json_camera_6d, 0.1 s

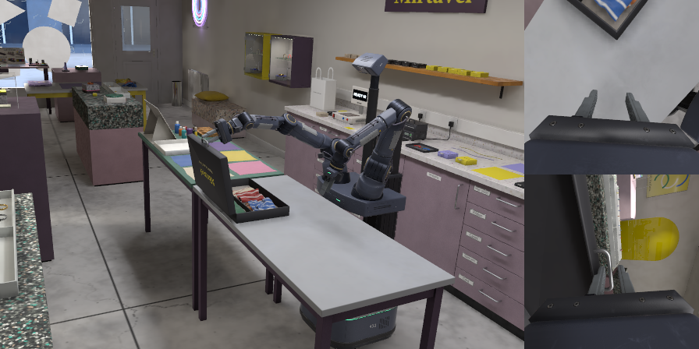R -271 -168 2404, -86 42 -29, -28 -86 -43, 22. L 290 77 2328, -35 86 35, 50 -15 86, 52. Base. Camera 1774, 4 -95 -30
{"right": {"position": [-0.271, -0.168, 2.404], "rotation": [0.433, 0.285, -0.855, -0.278, -0.860, -0.427], "gripper": 0.022}, "left": {"position": [0.290, 0.077, 2.328], "rotation": [-0.793, -0.480, 0.377, 0.496, -0.148, 0.856], "gripper": 0.052}, "base": [0.000, 0.000, 0.000]}

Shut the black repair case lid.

{"right": {"position": [-0.272, -0.168, 2.403], "rotation": [0.434, 0.284, -0.855, -0.276, -0.861, -0.427], "gripper": 0.022}, "left": {"position": [0.290, 0.077, 2.328], "rotation": [-0.792, -0.480, 0.377, 0.496, -0.148, 0.856], "gripper": 0.052}, "base": [0.000, 0.000, 0.000]}
